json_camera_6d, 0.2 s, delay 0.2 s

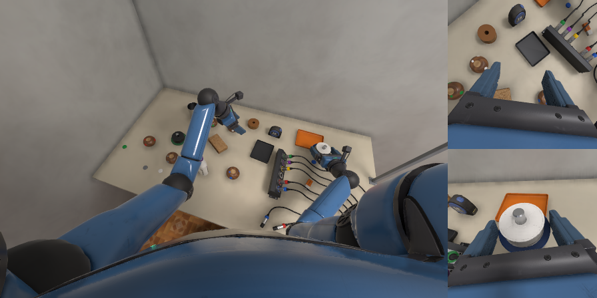R 498 5 861, 5 -52 85, 100 4 -3, 92. L 69 -111 771, 55 29 78, 28 82 -50, 75. Base. Camera 831, 0 -52 -85
{"right": {"position": [0.498, 0.005, 0.861], "rotation": [0.022, -0.852, -0.523, 0.999, 0.043, -0.028], "gripper": 0.092}, "left": {"position": [0.069, -0.111, 0.771], "rotation": [0.784, -0.495, -0.375, 0.280, 0.820, -0.499], "gripper": 0.075}, "base": [0.000, 0.000, 0.000]}

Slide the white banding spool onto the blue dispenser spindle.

{"right": {"position": [0.497, -0.029, 0.902], "rotation": [0.019, -0.853, -0.522, 0.999, 0.036, -0.022], "gripper": 0.078}, "left": {"position": [0.069, -0.111, 0.770], "rotation": [0.784, -0.495, -0.375, 0.280, 0.820, -0.499], "gripper": 0.075}, "base": [0.000, 0.000, 0.000]}
